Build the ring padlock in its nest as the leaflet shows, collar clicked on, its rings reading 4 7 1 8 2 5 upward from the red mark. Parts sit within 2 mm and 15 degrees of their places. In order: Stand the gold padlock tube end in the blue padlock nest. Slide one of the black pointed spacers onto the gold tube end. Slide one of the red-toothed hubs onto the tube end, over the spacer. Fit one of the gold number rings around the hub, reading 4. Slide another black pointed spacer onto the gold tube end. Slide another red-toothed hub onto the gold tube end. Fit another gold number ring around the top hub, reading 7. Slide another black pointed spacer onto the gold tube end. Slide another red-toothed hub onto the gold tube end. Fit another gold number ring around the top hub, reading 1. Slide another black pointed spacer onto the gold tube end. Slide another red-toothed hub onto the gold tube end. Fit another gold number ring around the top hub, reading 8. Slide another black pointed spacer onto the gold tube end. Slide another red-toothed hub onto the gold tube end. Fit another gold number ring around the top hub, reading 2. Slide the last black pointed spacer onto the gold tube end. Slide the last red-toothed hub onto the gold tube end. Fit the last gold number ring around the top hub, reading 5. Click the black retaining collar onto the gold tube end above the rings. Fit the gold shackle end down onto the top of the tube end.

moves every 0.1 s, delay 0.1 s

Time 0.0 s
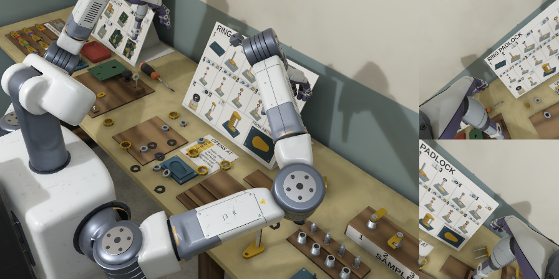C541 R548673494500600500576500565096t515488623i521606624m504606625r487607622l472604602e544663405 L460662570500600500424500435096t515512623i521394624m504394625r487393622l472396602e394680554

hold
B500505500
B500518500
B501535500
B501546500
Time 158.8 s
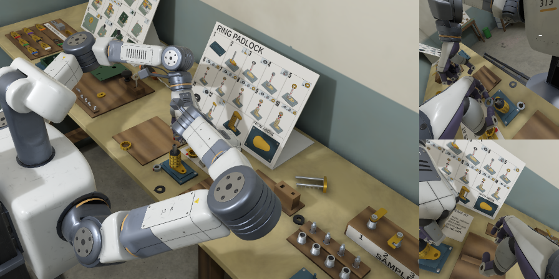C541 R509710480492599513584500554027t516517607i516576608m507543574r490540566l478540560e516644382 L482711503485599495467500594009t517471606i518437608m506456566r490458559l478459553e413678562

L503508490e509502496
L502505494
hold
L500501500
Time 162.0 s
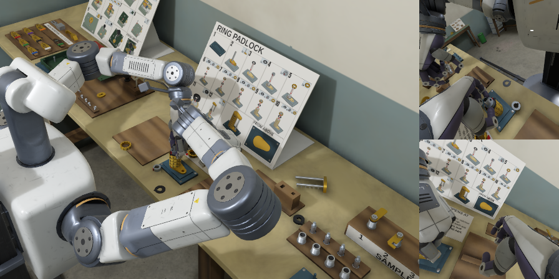C541 R509710480492599513584500554027t516517607i516576608m507543574r490540566l478540560e516644382 L480722501484598492468503595013t517473607i518435608m506456567r490459560l479460554e410685564

Lt499502499i499495499m500501505l500500503
Lt500500499i500498499m500500505
Lm500500504r500500502
Lr500500502l500500502
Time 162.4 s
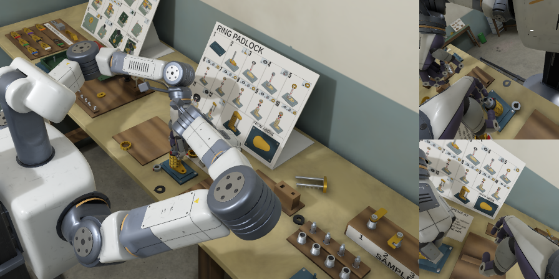C541 R509710480492599513584500554027t516517607i516576608m507543574r490540566l478540560e516644382 L480722501484598492468503595019t517477606i517429607m506457573r490459562l479460557e410685564

L500498500r500500502
L500489500r500500502e500492499
L500478500t500502500i500498500r500500502e498486499
L497469505500499500500l500501501
R499498501 L493468511500497500500r500501501
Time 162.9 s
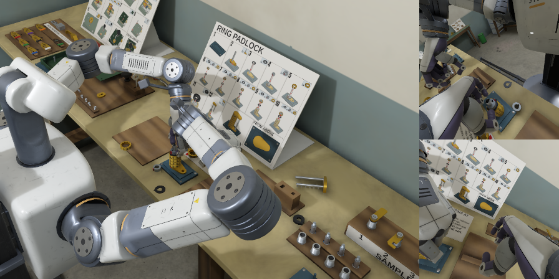C541 R509710480492599513584500554027t516517607i516576608m507543574r490540566l478540560e516644382 L480717501485598491467503595020t517478606i517428607m506457574r490459565l478460559e410681564

R495492503 L489477519500490500500r500501501
R488487507 L484490525500483500500l501500500
R477490515 L476497537501476500500e445496515
R465497522500501500500 L469500548501471500500e432497514
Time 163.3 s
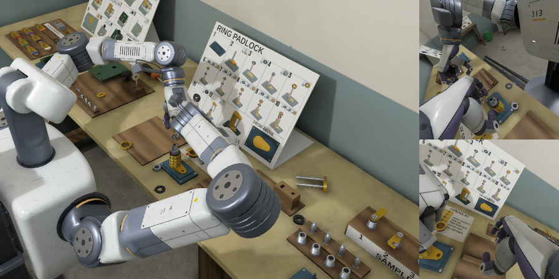C541 R507707482492599513584500554027t516517607i516576608m507543574r490540566l478540560e514641385 L475709508486598489453503588022t517479606i517427607m506457574r490460566l479461560e397679568

R455506528 L465500556501468500500e424500510
R448510532e480474560 L463501558501466500500e423504504
R445513534e475478565 L463500558501466501500e427506498
R443513535500501501500e471482567 L464500556501467501500e434508493
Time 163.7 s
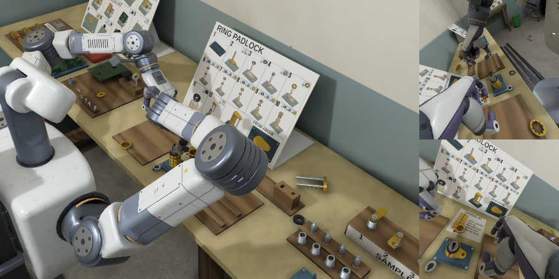C541 R492709491492599513585500553027t516517607i516576608m507543574r490540566l478540560e510634401 L463709527491599486424502565022t517479606i517427607m506457574r490460566l479461559e374679571

R443513535e467488567 L467499552501469501500e443509490
R444512535500501500500e464492563 L472500545501473501500e455508489
R444513535500501500500e461497561 L479500534501477501500
R444514534e461504558 L485501524501480501500
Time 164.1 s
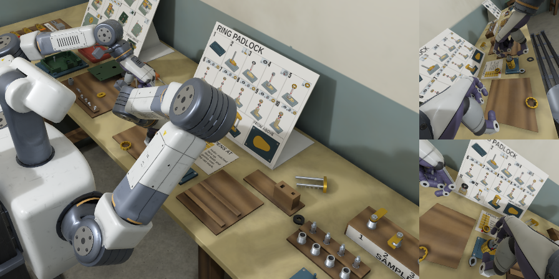C541 R466714507492599513586500552027t516517607i516576608m507543574r490540566l478540560e493628433 L449709549497599484403500523022t517479606i517427607m506457574r490460566l479461559e348683566

R446515533e472517557 L489502518501488501500
R450517530e485532556 L490503515501495500500
R462523524e496541550 L494503510
R475528517e502542541 L498502504500500500500
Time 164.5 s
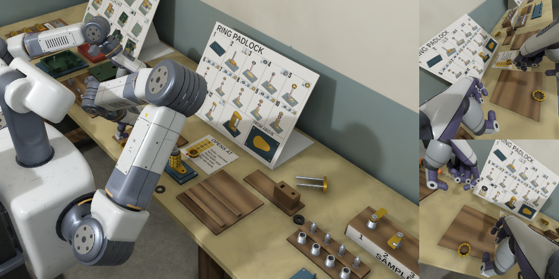C541 R446720519492599513586500551027t516517607i516576608m507543574r490540566l478540560e485638455 L445710556499599484400500509022t517479606i517427607m506457574r490460566l479461559e343685564

R487528508501501501500e506538530
R495523503e509531519
R499515500e507519510
Re503508504
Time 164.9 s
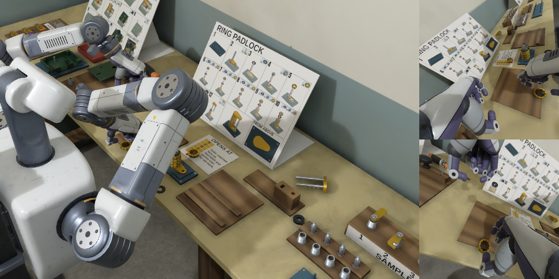C541 R441730522492599513586501550027t516517607i516576608m507543574r490540566l478540560e488650464 L445710557498599484400500509022t517479606i517427607m506457574r490460566l479461559e343685564

hold
hold
hold
R501501500
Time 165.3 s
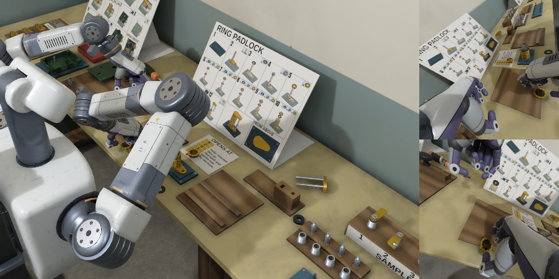C541 R441731522492599514586500550027t516517607i516576608m507543574r490540566l478540560e488651464 L445710557498599484400500509022t517479606i517427607m506457574r490460566l479461559e343684564

R500503500e504507502
R500505500500500499500e505512504
R500506500e505514505
R500506500e505513505
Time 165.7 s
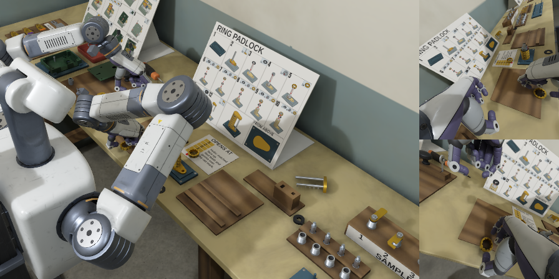C541 R441733522492599514586500550027t516517607i516576608m507543574r490540566l478540560e489654465 L445710557498599484400500509022t517479606i517427607m506457574r490460566l479461559e343685565

R500506500e506513505
R500506500e506513504
R500506500e505513504
R500505500e505513503
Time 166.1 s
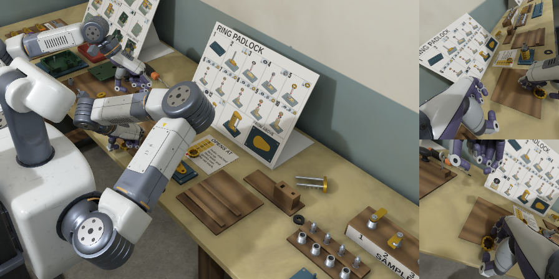C541 R441735522492599514586500550027t516517607i516576608m507543574r490540566l478540560e491659467 L445710556498599484400500509022t517479606i517427607m506457574r490460566l479461559e343684564

R500504500e505513503
R500503500e504511502
hold
hold
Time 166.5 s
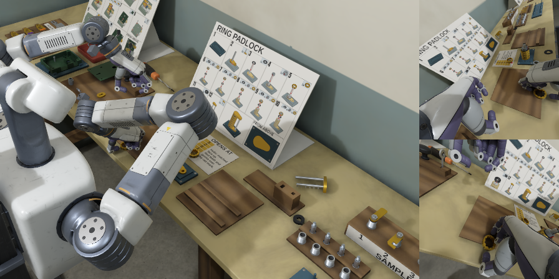C541 R441736522493599514586500550027t516517607i516576608m507543574r490540566l478540560e493663468 L445710557498599484400500509022t517479606i517427607m506457574r490460566l479461559e343685565

hold
Rt501506500i501495500
hold
Ri501495500
Rt500502499i500495500
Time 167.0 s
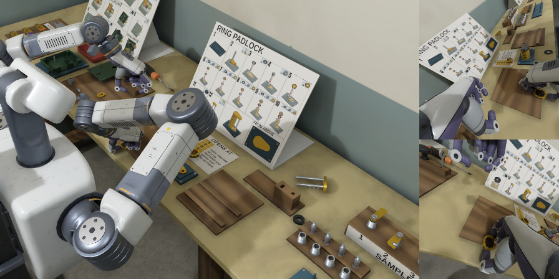C541 R441736522493599514586500550019t516523607i517571608m507543574r490540566l478540560e493663468 L445710557498599484400500509022t517479606i517427607m506457574r490460566l479461559e343685565

Ri500495500
Rt500498500i500499500
Rt500499500i500499499l501500499
Rt500502499i500497498m500500497r500500497l501500498
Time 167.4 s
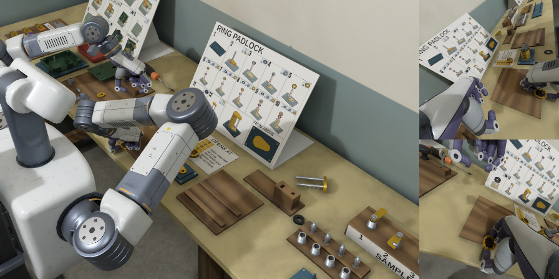C541 R441736522493599514586500550019t516522607i517569608m507543574r490540566l479540559e493663468 L445710557498599484400500509022t517479606i517427607m506457574r490460566l479461559e343685565

Rt500504498i501494497l501500497
Ri501495498m500500497r500500497
R500496500t501505499i501493498m500500497r500500497l500500498e502502500
R501489499m500500497r500500497l500500498e507507499
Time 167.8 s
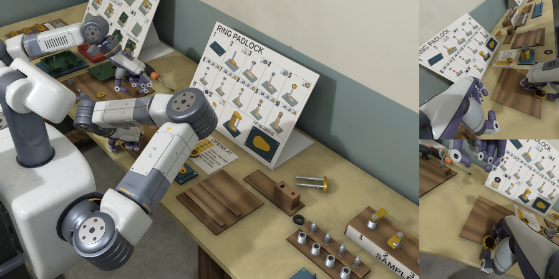C541 R441736522493599514586500550017t517524606i517568607m507543570r490540562l479540556e493664468 L445710557498599484400500509022t517479606i517427607m506457574r490460566l479461559e343685565

R507481496m500500497r500500497l500500498e514505493
R516476491t499505498m500500497r500500497l500501498
R528474485
R539474478500499500500m500500497r500501498l500501498e532481461
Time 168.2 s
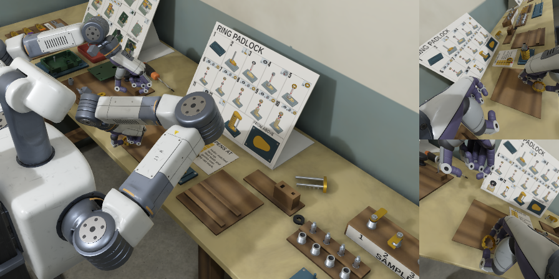C541 R446727519492599514586500550016t517524607i517568608m507543566r491540559l479540554e500663462 L444710557498599484400500509022t517479606i517427607m506457574r490460566l479461559e343684564

R548474473e537480450
R553472470e539484443
R552473471m500501498r499501499l500501498e537492442
R548476473e531496443
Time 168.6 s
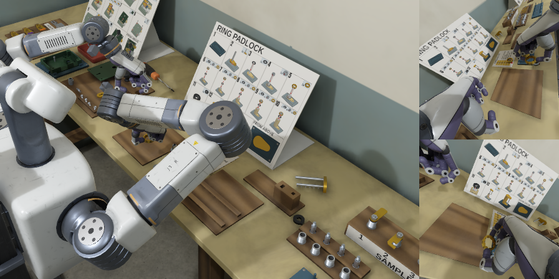C541 R466717508492599514586500551016t517524607i517568608m507544564r490541557l478541552e515657441 L445710556499599484400500509022t517479606i517427607m506457574r490460566l479461559e343684564

R540484477e524501452
R531495483t499504498r500501499e518505464
R520506490
R509512495499500500500
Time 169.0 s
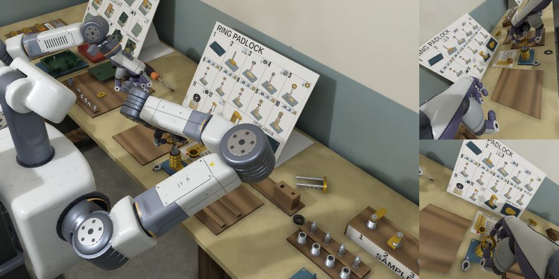C541 R479714501492599514586500551017t517524607i517568608m507544563r490542556l478542551e523659426 L445710556499599484400500509022t517479606i517427607m506457574r490460566l479461559e343684564

R502512499
R500511500
R499508500
hold
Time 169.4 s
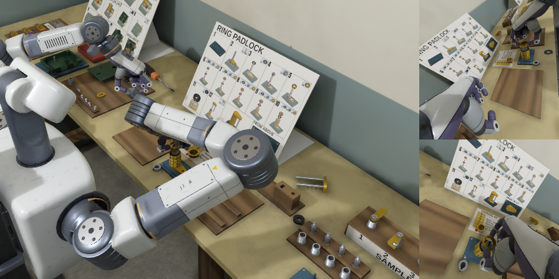C541 R480718501492599513586500551017t517524607i517568608m507544563r490542556l478542551e524661426 L445710557498599484400500509022t517479606i517427607m506457574r490460566l479461559e343684564

hold
hold
R500501500501498499500
R501502500502496499500
R501504500502496499500
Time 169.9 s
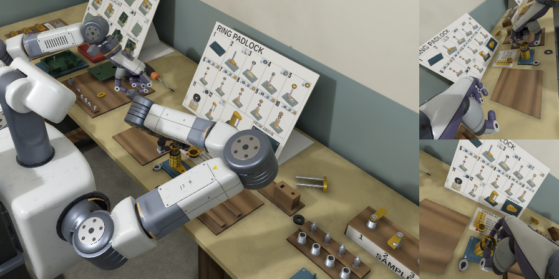C541 R479718501493599514585499553017t517524607i517568608m507544563r490542556l478542551e524661426 L445710557498599484400500509022t517479606i517427607m506457574r490460566l479461559e343684564

R501504500
R500504500
R500503500
R500503500
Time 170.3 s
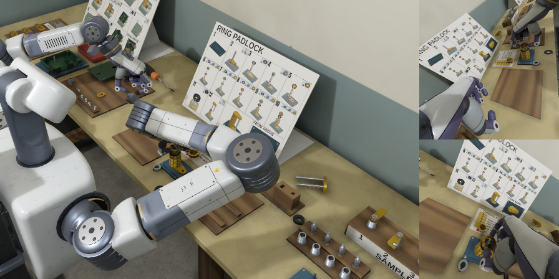C541 R480720501493599515584498555017t517524607i517568608m507544563r490542556l478542551e525662425 L445710557498599484400500509022t517479606i517427607m506457574r490460566l479461559e343684564

R500503500
R500504500
R500504500
hold
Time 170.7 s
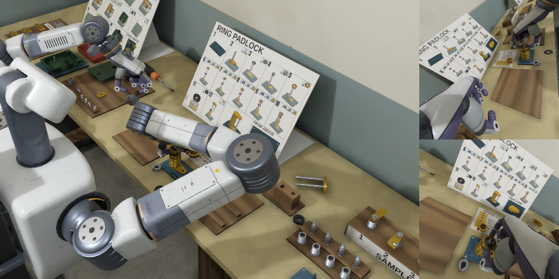C541 R480721501493599515584498555017t517524607i517568608m507544563r490542556l478542551e525663426 L445710557498599484400500509022t517479606i517427607m506457574r490460566l479461559e343684564

R500501500
hold
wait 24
Rt498504499i502492497m500501500r500501500
hold
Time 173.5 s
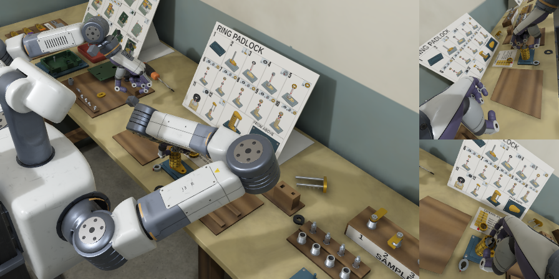C541 R480722501493599515584498555017t517524607i517568608m507544563r490542556l478542551e525663426 L445710557498599484400500509022t517479606i517427607m506457574r490460566l479461559e343684564

hold
hold
Rt500502499i500496498 L502492495
Rt501500500i499500500 L504486489
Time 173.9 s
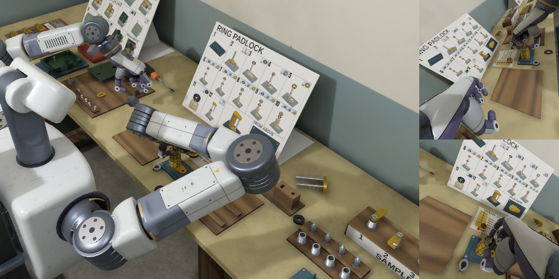C541 R480722501493599515584498555017t516524607i518568608m507545563r490543556l478542551e525663426 L445710556498599484400500509022t517479606i517427607m506457574r490460566l479461559e343684565

Rt500498500i500502500 L507488480500505500500
R500498499t499495501i500504500 L509497472500509500500
R500489500t499493500i500507500m500499503r500499502l500499501 L513505461500513500500
R501478499t500497499i499503499m500499505r500500503 L516509451500515500500
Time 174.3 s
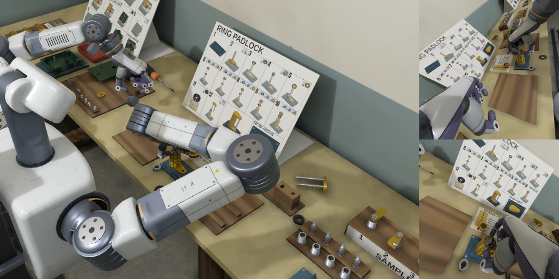C541 R480721501493599515584498555022t515521608i518571608m507545563r490543556l478542551e525663426 L447707548497599485401500516022t517479606i517427607m506457574r490460566l479461559e348682566

R507471496500499500500i499502500m500498507r500499504l501498505e499486484 L518512444500517500500e531492507
R515471491500498500500t501501499m500499507l500499503e503489472 L520513440500518500500e537490508
R531482482500495500500m500500506r500497504l501499506 L521514438500518500500e544489507
R544496474499492501500r500498504 L521514438499518500500
